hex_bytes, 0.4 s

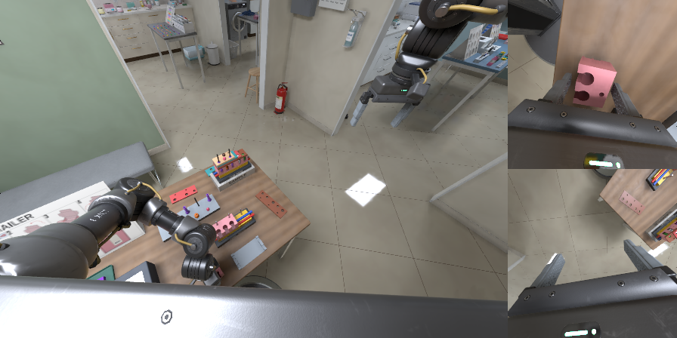R 358 305 420, 0 100 0, -100 0 4, 110. L -166 782 89, 0 100 0, -66 0 75, 74. Base. Camera 1620, 0 78 62, 100 0 0

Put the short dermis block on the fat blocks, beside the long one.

8008008008008008000008008008008008008009CF800800800
